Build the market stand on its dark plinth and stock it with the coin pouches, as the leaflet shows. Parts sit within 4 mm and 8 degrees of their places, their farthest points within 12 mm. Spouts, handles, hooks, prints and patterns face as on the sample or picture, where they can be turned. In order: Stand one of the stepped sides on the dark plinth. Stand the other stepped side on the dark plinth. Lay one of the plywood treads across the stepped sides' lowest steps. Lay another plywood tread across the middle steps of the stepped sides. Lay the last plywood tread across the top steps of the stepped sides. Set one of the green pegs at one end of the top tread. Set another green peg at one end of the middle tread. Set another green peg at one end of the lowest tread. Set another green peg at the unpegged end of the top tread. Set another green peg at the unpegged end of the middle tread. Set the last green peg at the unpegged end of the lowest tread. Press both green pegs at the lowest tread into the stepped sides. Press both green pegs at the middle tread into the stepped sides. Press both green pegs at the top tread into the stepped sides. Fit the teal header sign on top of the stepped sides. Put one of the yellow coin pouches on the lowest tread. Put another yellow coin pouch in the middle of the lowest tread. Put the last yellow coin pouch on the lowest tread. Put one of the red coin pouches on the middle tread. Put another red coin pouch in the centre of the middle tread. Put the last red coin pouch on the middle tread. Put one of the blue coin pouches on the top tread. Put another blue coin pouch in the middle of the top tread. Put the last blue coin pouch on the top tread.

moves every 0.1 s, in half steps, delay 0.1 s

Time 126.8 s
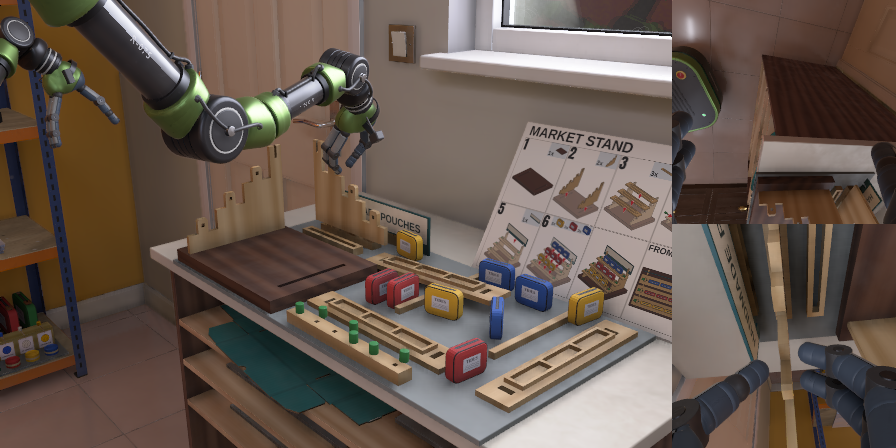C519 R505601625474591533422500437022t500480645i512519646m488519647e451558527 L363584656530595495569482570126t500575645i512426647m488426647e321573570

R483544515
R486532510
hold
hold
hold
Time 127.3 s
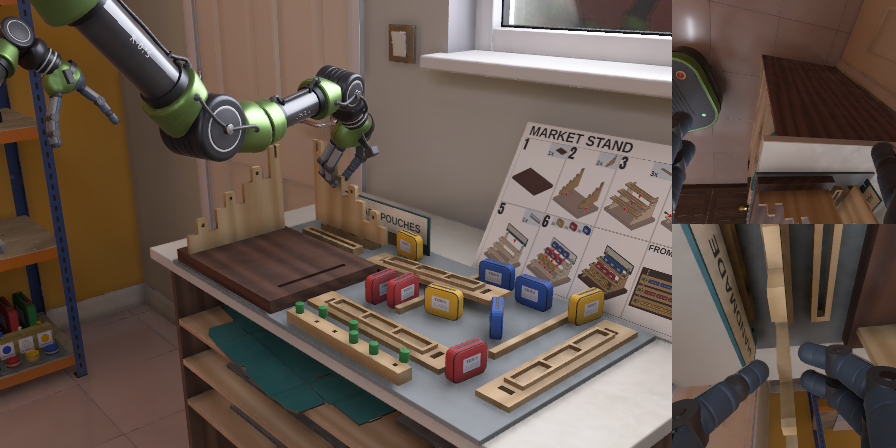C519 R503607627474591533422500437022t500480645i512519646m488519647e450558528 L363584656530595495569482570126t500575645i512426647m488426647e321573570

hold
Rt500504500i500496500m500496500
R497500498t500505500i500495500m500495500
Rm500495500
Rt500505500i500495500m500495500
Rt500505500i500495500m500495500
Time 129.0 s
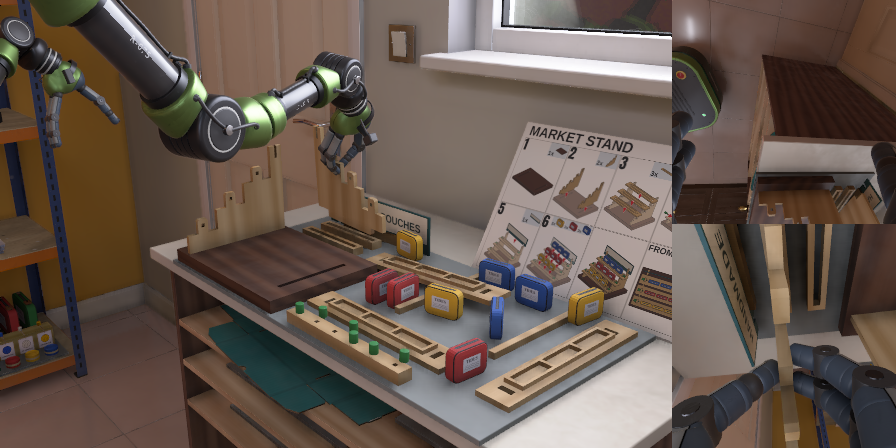C519 R503598625475590535418499442002t500491644i512510646m488510646e449559527 L363584657530595495569482570126t500575645i512426647m488426647e321573570

R490462369501582513500
R486470343503598514500
R484476329503608514500
R481484322503612514500
R479492321503614514500
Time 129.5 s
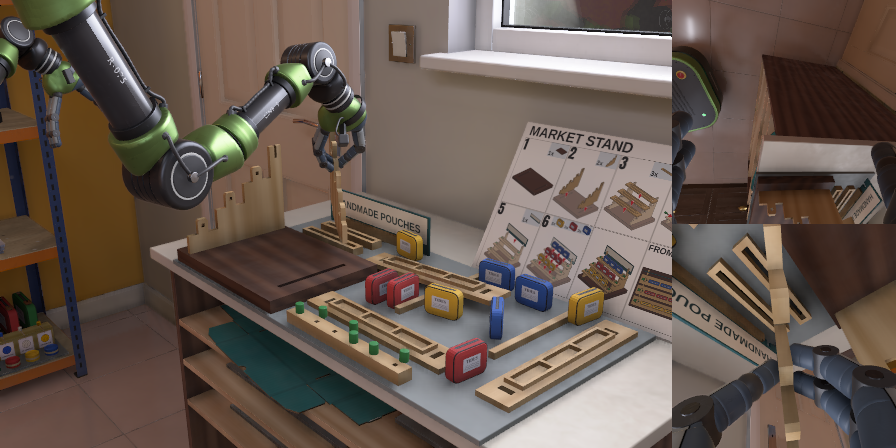C519 R501592600490588546400493493002t500491644i512510646m488510646e439571512 L363584656530595495569482570126t500575645i512426647m488426647e321573570

R480500324503614514500
R481510332504608512500
R484520346503600509500
R488532380502578508500
R492538418501556506500
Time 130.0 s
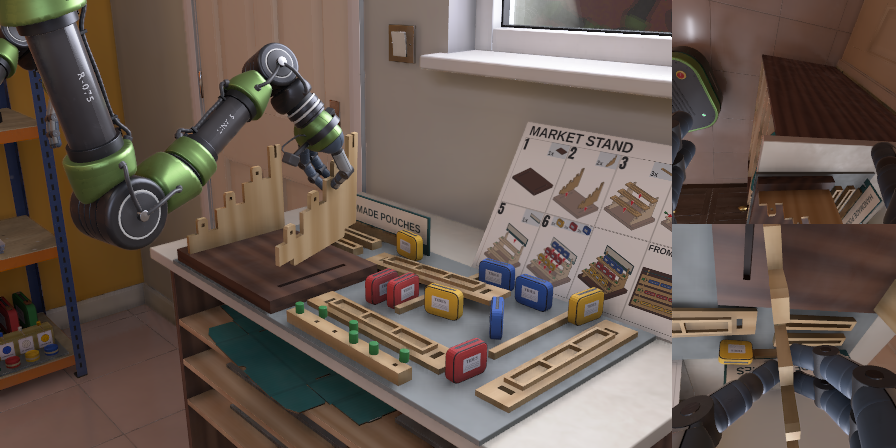C519 R499594565519587546425483564002t500491644i512510646m488510646e423580491 L363584656530595495569482570126t500575645i512426647m488426647e321573570

R494530455501534503500
hold
hold
R497502498499502502500
Rt500525485i500477488
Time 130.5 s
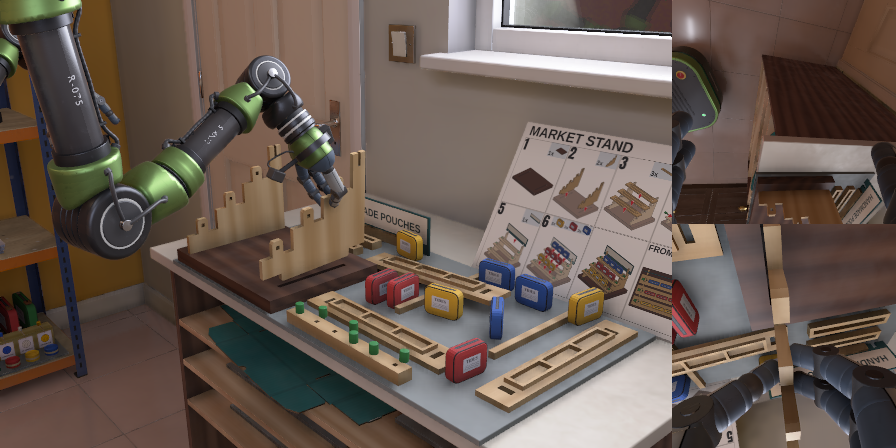C519 R498598560525587543436482574002t500491644i512510646m488510646e420580488 L363584657530595495569482570126t500575645i512426647m488426647e321573570

hold
hold
R497504498501498503500
R496510499
R497512501501498503500
R498512499
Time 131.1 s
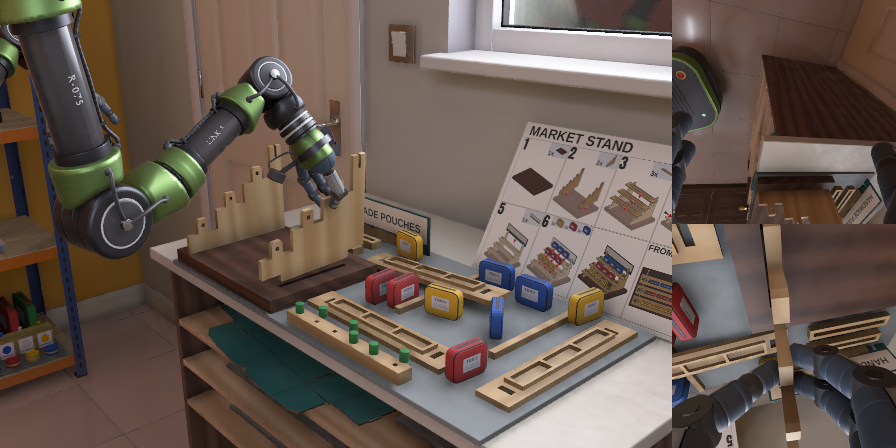C519 R498599560523587543436481574002t500491644i512510646m488510646e421580488 L363584656530595495569482570126t500575645i512426647m488426647e321573570

R499510497
R499506494
R498504496498498499500
R497502498497498498500
R494502501494500494500
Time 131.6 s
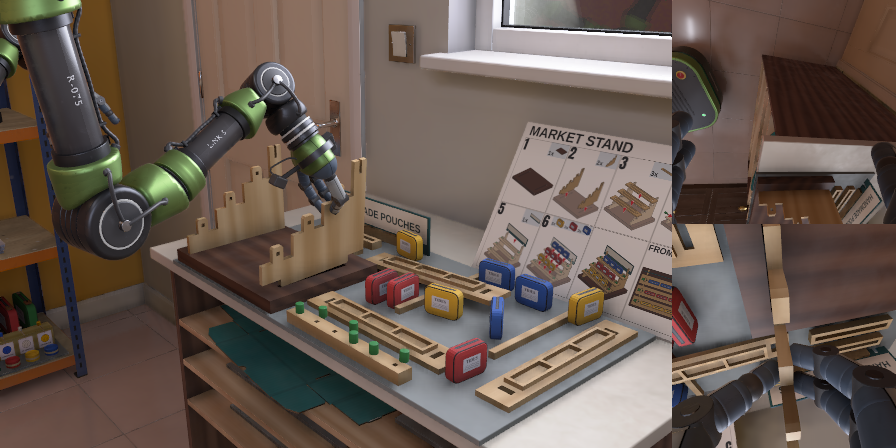C519 R499601560523588543435481574002t500491644i512510646m488510646e420580488 L363584656530595495569482570126t500575645i512426647m488426647e321573570

R491502503493500493500
R486504507489500491500
R481506511488500490500
hold
hold
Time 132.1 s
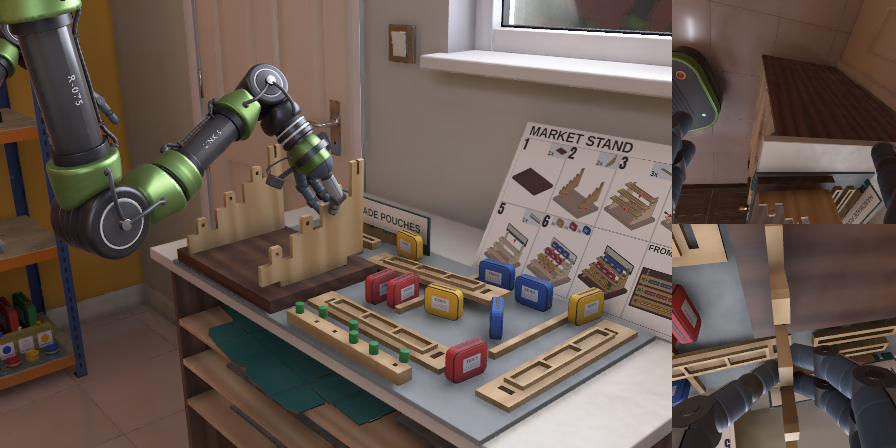C519 R498602561527589538434488574002t500491644i512510646m488510646e420580488 L363584656530595495569482570126t500575645i512426647m488426647e321573570

R494502501
hold
hold
R493506503497500498500
R492510504492500497500
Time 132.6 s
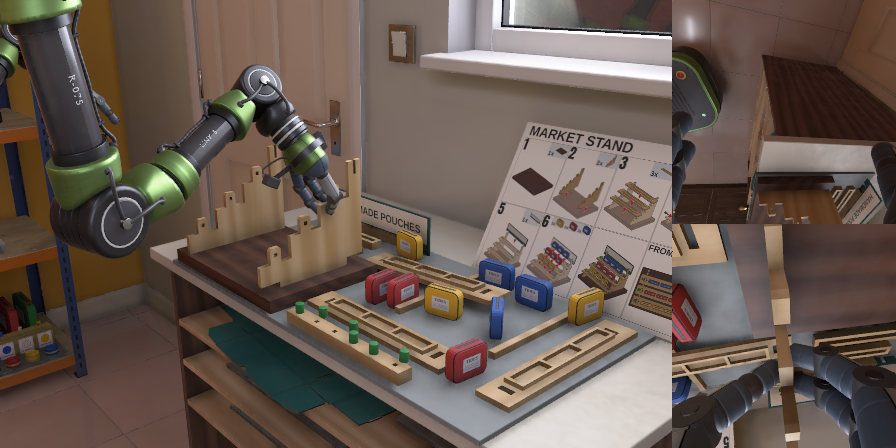C519 R497602561528589536434491575002t500491644i512510646m488510646e420580489 L363584656530595495569482570126t500575645i512426647m488426647e321573570

R494516506
R497522505494500501500
R498526503496500502500
R497528501
R497522498
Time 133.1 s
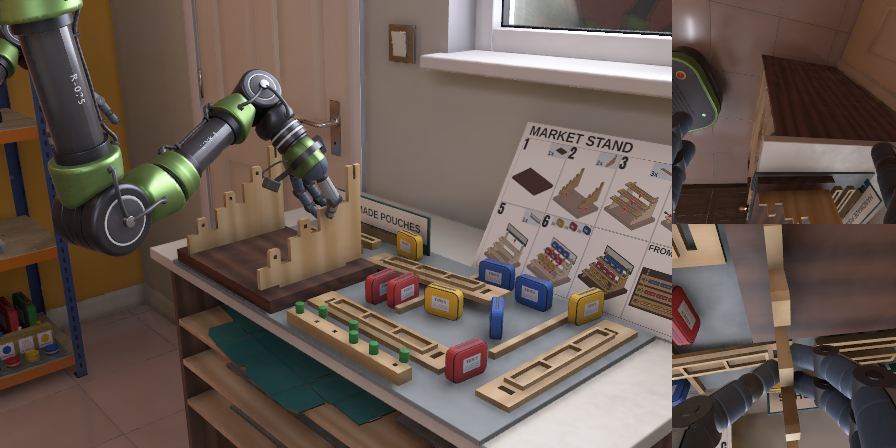C519 R497605563529590533434494575002t500491644i512510646m488510646e420580490 L363584657530595495569482570126t500575645i512426647m488426647e321573570

hold
Rt500524487i500476488m500476488
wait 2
R497506498t500513494i500487495m500488495
R497502498t500500499i500499500m500499500
Rt500499500i500501500m500501500
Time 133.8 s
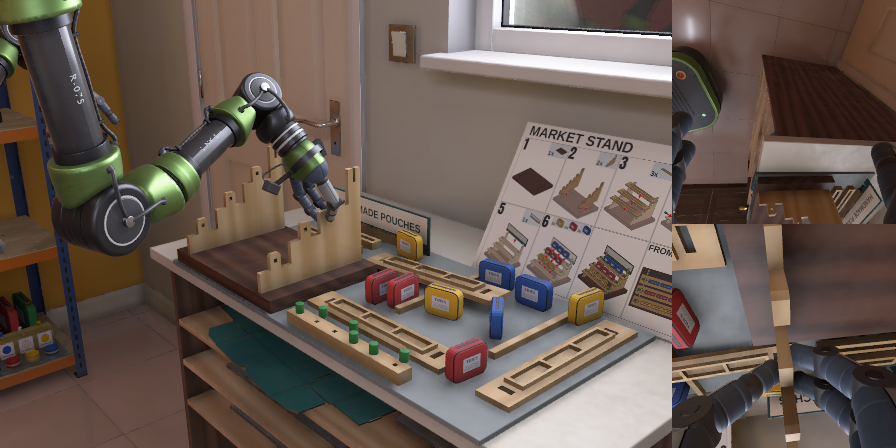C519 R497606563529590533434494575004t500490644i512511646m488511646e420580490 L362584656530595495569482570126t500575645i512426647m488426647e321573570

Rt500498500i500503500m500503500
Rt500497500i500504500m500504500
Rt500493500i500506500m500507500
Rt500492501
Rt500494501i500504500
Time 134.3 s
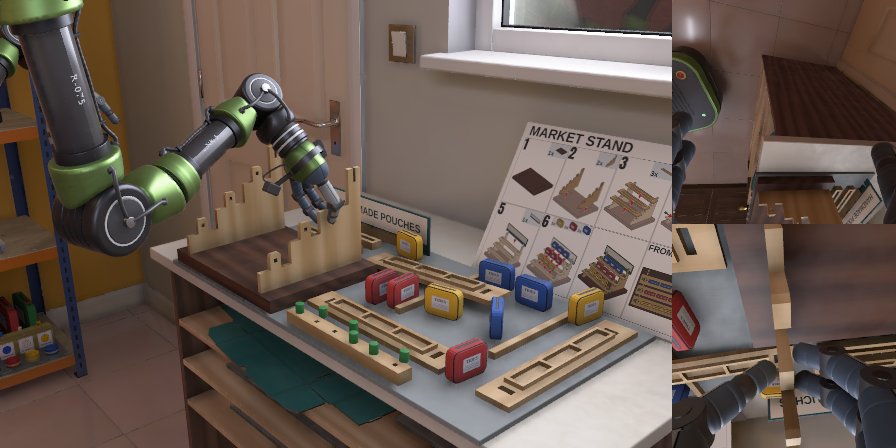C519 R497606563528590532434494575017t500483644i512517646m488517647e420580490 L363584656530595495569482570126t500575645i512426647m488426647e321573570

R497494498t500495501i500504500m500504500
R491472489500502500500t500488501i500512500m500511500
R482446481500498500500t500488500i500512500m500511500
R466420482493470496500
R452404492483436489500t500496500m500505500
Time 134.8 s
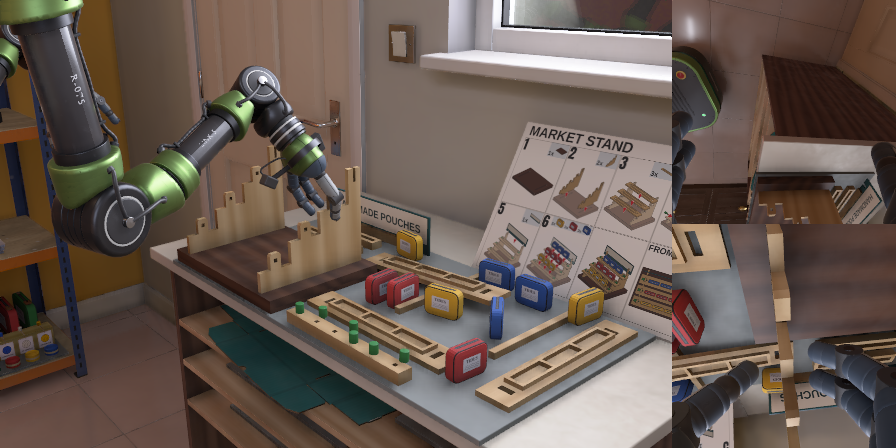C519 R495602561528590533434494575039t500471646i512528647m488527647e420580490 L363584657530595495569482570126t500575645i512426647m488426647e321573570

R438394507475406483500
R430394519470394480500
R438408521473406482500
R451430520478428486500
R469458511487456491500
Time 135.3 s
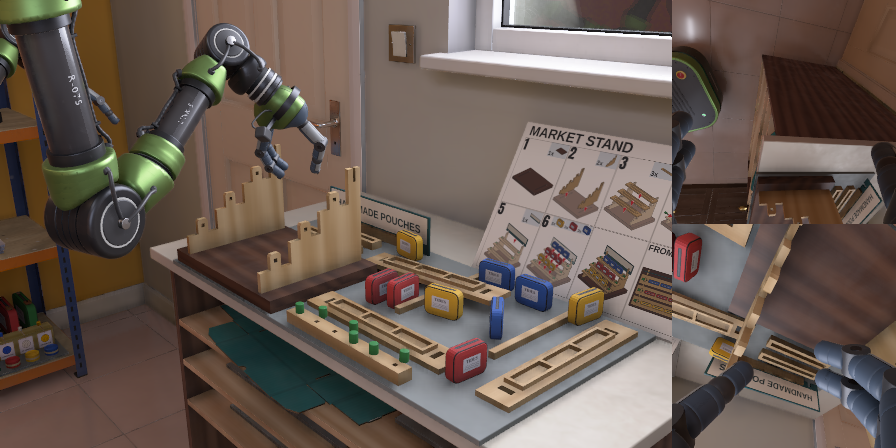C519 R483581564518594531403511521045t500468646i512531647m488531647e418581489 L362584656530595495569482570126t500575645i512426647m488426647e321573570

R482478505493476496500
hold
hold
hold
hold
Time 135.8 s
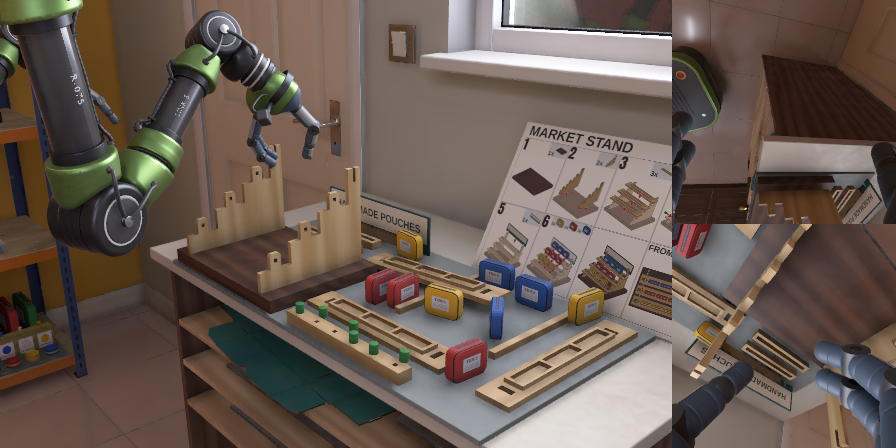C519 R481579564516594530401514510045t500468646i512531647m488531647e419580490 L363584656530595495569482570126t500575645i512426647m488426647e321573570

hold
B502493496
B504480489
B507465482
B509454477
B510446472
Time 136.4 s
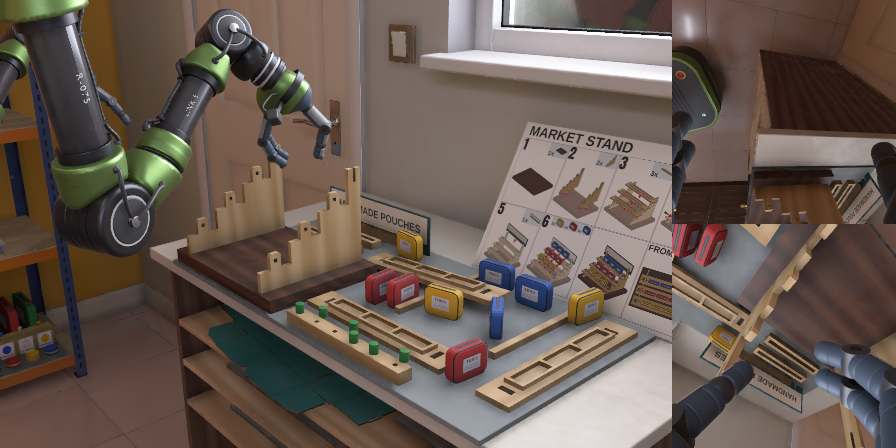C519 R489578559518594529402514513045t500468646i512531647m488531647e426580486 L373585655530595494571482568126t500575645i512426647m488426647e331573569

B510441469
B511440468
B511444470
R494498501 B510451474
B507462480
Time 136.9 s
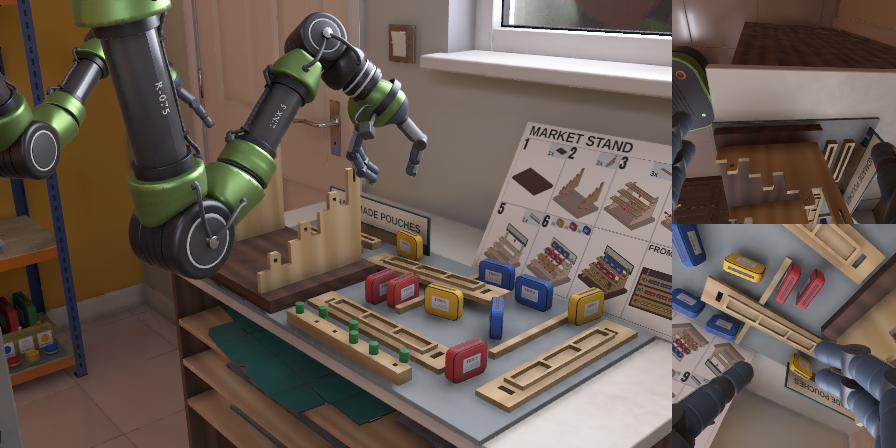C519 R530579530520594527404513525045t500468646i512531647m488531647e459580464 L427584639528595491579482559126t500575645i512426647m488426647e375573559

B505475487
B502489494
hold
hold
hold
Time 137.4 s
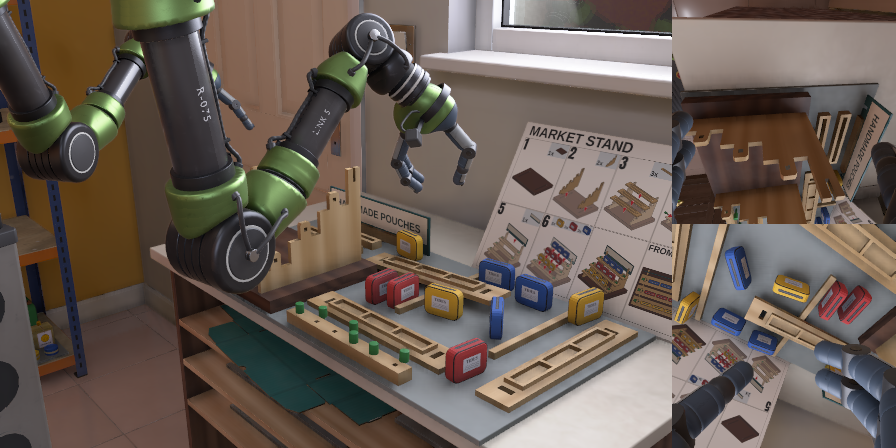C519 R539579522521594526405514528045t500468646i512531647m488531647e465580460 L439584633528595490580482557126t500575645i512426647m488426647e383573556

hold
L506498494500500500500
hold
hold
hold
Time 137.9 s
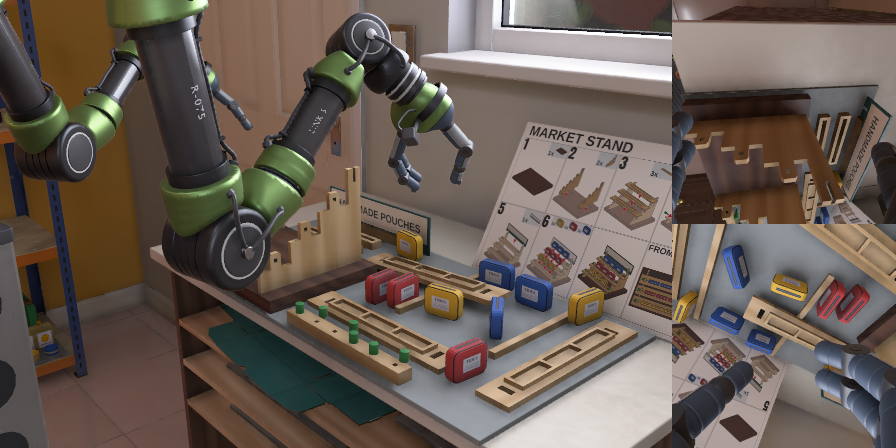C519 R540579522521594526405514528045t500468646i512531647m488531647e465580460 L439584633528595490580482557126t500575645i512426647m488426647e383573556

L496498499
hold
hold
hold
hold
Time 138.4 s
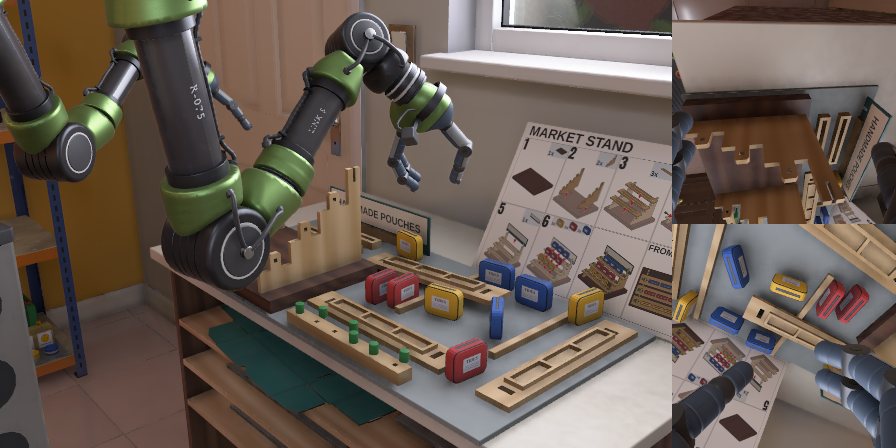C519 R539579522521594526405514528045t500468646i512531647m488531647e465580460 L439584634529595490580482557126t500575645i512426647m488426647e383573556

R499506497e502508501 L499506497e502506501
R498520499e502522501 L498520499e502522501
R498540499e500540500 L498540499e500538500
R498558499e497552498 L498558499e499552497
R499566497e498556496 L499564497e499558497
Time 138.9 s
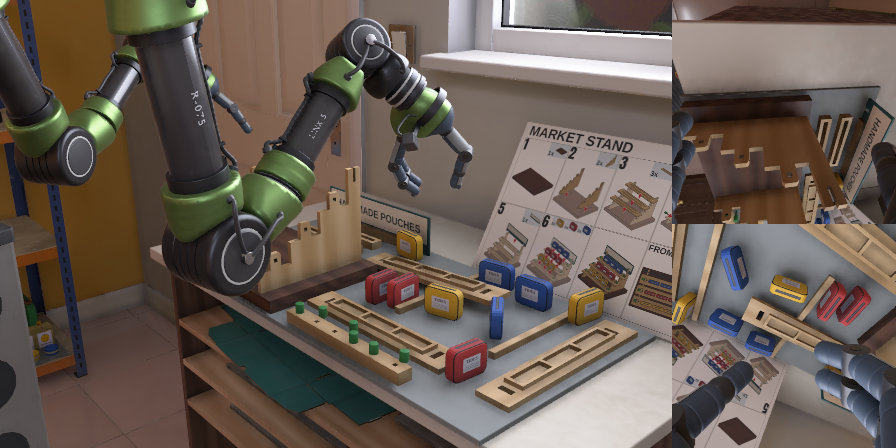C519 R539583522521594526405514528045t500468646i512531647m488531647e465585459 L439588634529595490580482557126t500575645i512426647m488426647e383578556

R499564497e498558496 L499564497e499558497
R499560497e498558499 L499560497e500558500
R499556497e502558501 L499558497e500558500
R499556497e502558501 L499558497e502558501
R499550497e504558505 L499550497e502556504
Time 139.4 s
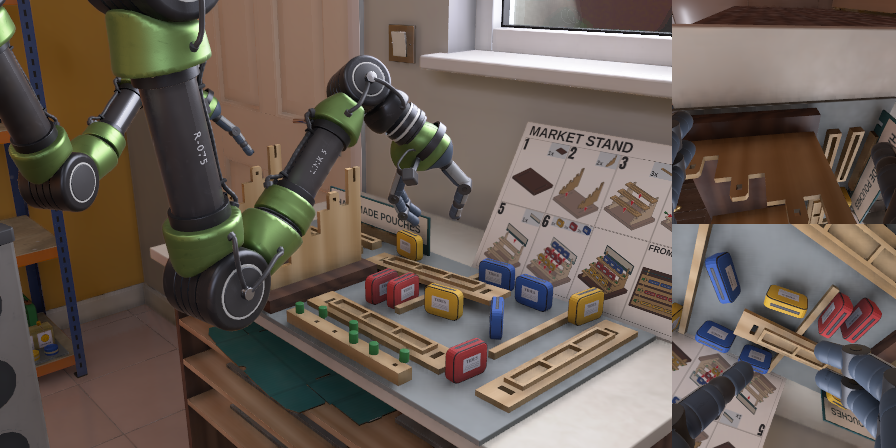C519 R539595522521594526405514528045t500468646i512531647m488531647e464596459 L439601634529595490580482557126t500575645i512426647m488426647e383589555

R498538499e506550509 L499536497e503548507
hold
hold
L498500499
R499500497
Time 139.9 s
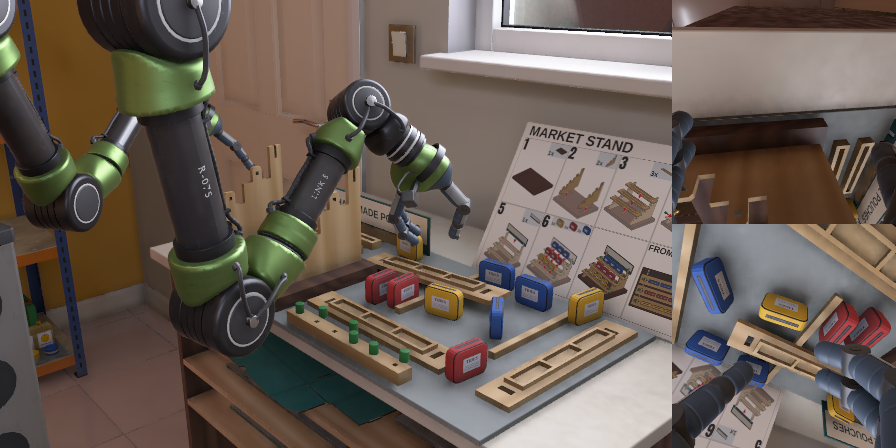C519 R539601522521594526405514528045t500468646i512531647m488531647e465603460 L439607634529595490580482557126t500575645i512426647m488426647e383595556

hold
hold
R501504513496490499500
R502512533490476501500
R506522567482454502500
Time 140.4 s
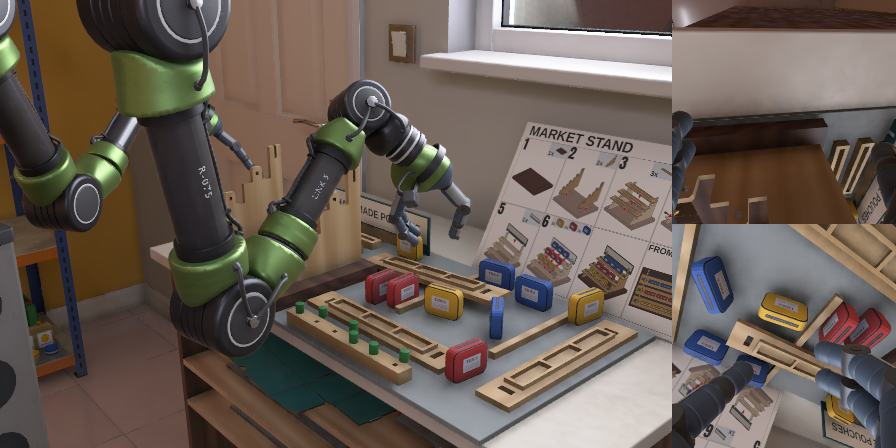C519 R539601523521594526404514525045t500468646i512531647m488531647e465603460 L439607634529595490580482557126t500575645i512426647m488426647e383595556

R509530595475434505500
R515542623465416506500
R518550636459402504500
R518556636457400503500
R514558624463408502500
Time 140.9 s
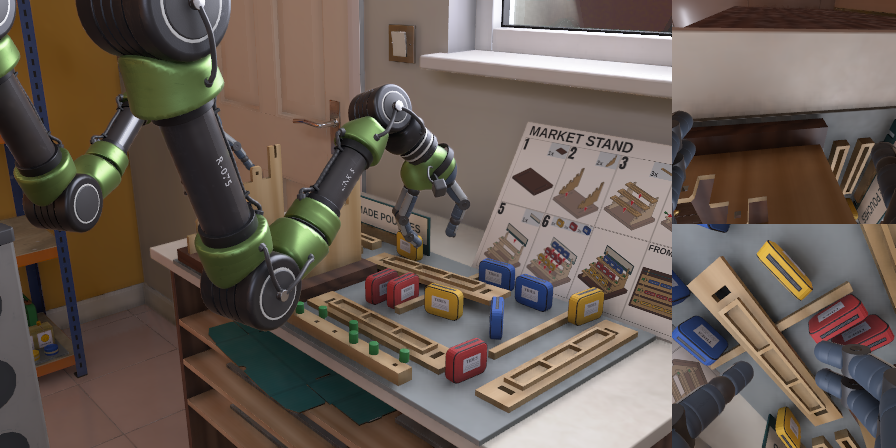C519 R542609543508599512404510474045t500468646i512531647m488531647e473600471 L439607634529595490580482557126t500575645i512426647m488426647e383595556

R508556594470430502500
R505550561480452501500
R501534532490472501500
hold
hold
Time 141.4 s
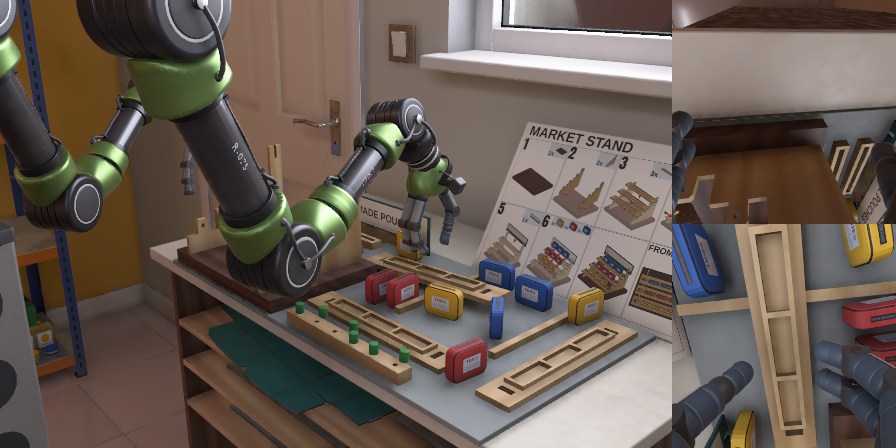C519 R543619558505600496422501437045t500468646i512531647m488531647e480594483 L439607634529595490580482557126t500575645i512426647m488426647e383595556

hold
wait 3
R502500497
hold
hold
hold
